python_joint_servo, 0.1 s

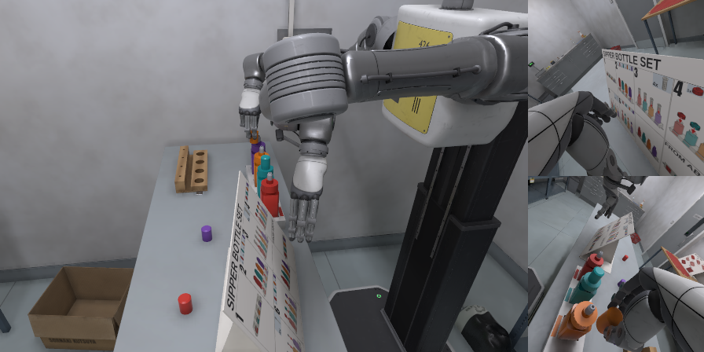R joints 4 61 -5 129 84 -75 -29, 462 -334 223, 1 0 -100, 37 93 0, 21, tips 15 30 134, 26 68 135, 7 66 135, -11 47 60. L joints 89 34 -103 120 -105 99 -5, 414 139 209, 0 0 -100, -35 -94 0, 104, tips 9 10 133, 25 -112 135, 6 -113 135, -11 -113 131. Torso joints 857. Base. Camera 594 745 696, -13 -85 -51, -99 15 1
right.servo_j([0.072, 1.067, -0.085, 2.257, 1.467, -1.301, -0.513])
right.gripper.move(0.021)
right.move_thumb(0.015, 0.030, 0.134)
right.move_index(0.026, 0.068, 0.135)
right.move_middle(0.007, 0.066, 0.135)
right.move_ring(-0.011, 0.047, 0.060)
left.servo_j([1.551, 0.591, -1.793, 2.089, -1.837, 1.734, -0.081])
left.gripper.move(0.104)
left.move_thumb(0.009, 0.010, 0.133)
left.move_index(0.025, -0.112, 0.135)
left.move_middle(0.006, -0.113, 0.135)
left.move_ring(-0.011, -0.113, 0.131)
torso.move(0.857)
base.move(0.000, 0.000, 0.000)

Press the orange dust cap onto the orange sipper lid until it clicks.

right.servo_j([0.073, 1.053, -0.100, 2.315, 1.495, -1.328, -0.535])
right.gripper.move(0.006)
right.move_thumb(0.017, 0.060, 0.123)
right.move_index(0.023, 0.054, 0.130)
right.move_middle(0.006, 0.051, 0.128)
right.move_ring(-0.011, 0.046, 0.061)
